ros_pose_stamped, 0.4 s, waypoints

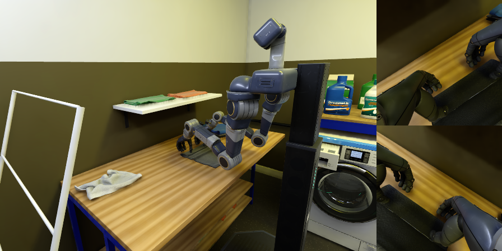R 544 -111 833, -4 21 -98, 99 10 -2, 43, tips 15 18 124, 21 75 125, 4 76 125, -13 77 121, -27 79 109. L 546 29 832, -4 -21 -98, -99 11 2, 44, tips 15 -17 124, 21 -76 125, 4 -76 125, -12 -76 121, -28 -79 109. Base. Camera -273 947 1354, 63 -72 -28, -76 -65 -3
right_pose: {position: {x: 0.5441, y: -0.1110, z: 0.8330}, orientation: {x: -0.666, y: -0.738, z: -0.063, w: 0.085}}
right_gripper: {position: 0.0431}
right_thumb: {thumb_x: 0.0151, thumb_y: 0.0179, thumb_z: 0.1244}
right_index: {index_x: 0.0209, index_y: 0.0755, index_z: 0.1250}
right_middle: {middle_x: 0.0039, middle_y: 0.0765, middle_z: 0.1250}
right_ring: {ring_x: -0.0126, ring_y: 0.0765, ring_z: 0.1212}
right_little: {little_x: -0.0273, little_y: 0.0786, little_z: 0.1091}
left_pose: {position: {x: 0.5460, y: 0.0291, z: 0.8322}, orientation: {x: 0.665, y: -0.739, z: 0.062, w: 0.086}}
left_gripper: {position: 0.0439}
left_thumb: {thumb_x: 0.0151, thumb_y: -0.0174, thumb_z: 0.1239}
left_index: {index_x: 0.0207, index_y: -0.0761, index_z: 0.1252}
left_middle: {middle_x: 0.0036, middle_y: -0.0765, middle_z: 0.1250}
left_ring: {ring_x: -0.0123, ring_y: -0.0763, ring_z: 0.1214}
left_little: {little_x: -0.0281, little_y: -0.0786, little_z: 0.1094}
base: {forward: 0.0000, left: 0.0000, turn_left: 0.000}

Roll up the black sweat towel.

right_pose: {position: {x: 0.5445, y: -0.1106, z: 0.8197}, orientation: {x: -0.664, y: -0.740, z: -0.057, w: 0.090}}
right_gripper: {position: 0.0436}
right_thumb: {thumb_x: 0.0152, thumb_y: 0.0172, thumb_z: 0.1236}
right_index: {index_x: 0.0206, index_y: 0.0749, index_z: 0.1249}
right_middle: {middle_x: 0.0040, middle_y: 0.0765, middle_z: 0.1249}
right_ring: {ring_x: -0.0126, ring_y: 0.0767, ring_z: 0.1212}
right_little: {little_x: -0.0272, little_y: 0.0791, little_z: 0.1091}
left_pose: {position: {x: 0.5461, y: 0.0284, z: 0.8173}, orientation: {x: 0.663, y: -0.740, z: 0.056, w: 0.094}}
left_gripper: {position: 0.0440}
left_thumb: {thumb_x: 0.0152, thumb_y: -0.0171, thumb_z: 0.1239}
left_index: {index_x: 0.0206, index_y: -0.0762, index_z: 0.1252}
left_middle: {middle_x: 0.0037, middle_y: -0.0766, middle_z: 0.1250}
left_ring: {ring_x: -0.0123, ring_y: -0.0765, ring_z: 0.1214}
left_little: {little_x: -0.0280, little_y: -0.0788, little_z: 0.1094}
base: {forward: -0.0009, left: 0.0000, turn_left: 0.000}
